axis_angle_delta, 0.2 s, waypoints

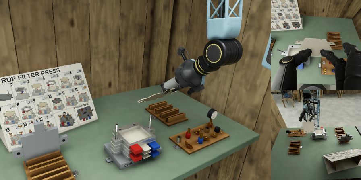R 581 255 1125, 65 28 -71, 40 -92 0, 25, tips 0 -25 175, 30 94 176, 0 24 178, -30 95 176. Base. Camera -208 553 1481, 90 -18 -40, -17 -98 6

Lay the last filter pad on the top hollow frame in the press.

position: -8.0 2.6 -2.1; rotation: 0.38 -0.93 0.01 12.3; gripper: 1.1; thumb: 0.0 1.8 -0.7; index: 0.0 0.0 0.0; middle: 0.0 -3.0 -1.3; ring: 0.0 0.0 0.0
base: 0.0 0.0 0.0
